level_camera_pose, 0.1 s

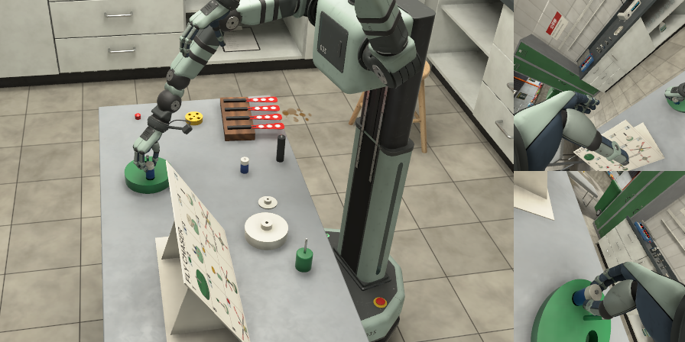R -272 1214 1574, 0 100 -2, -72 -1 -69, 19, tips 13 21 105, 20 53 106, 5 51 105, -9 36 47. L -98 753 1449, 0 100 0, 90 0 43, 81, tips 13 10 103, 18 -89 104, 3 -89 105, -11 -90 102. Base. Camera 1292, 2 61 79, 100 -4 0
R432803644500600498428499431019t500500500i500500500m500500500r500500500 L475688612500600500590500543081t500500500i500500500m500500500r500500500 B500500500

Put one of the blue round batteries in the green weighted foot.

R432805644501600498428499431004t502513497i499491497m500496499r500499501
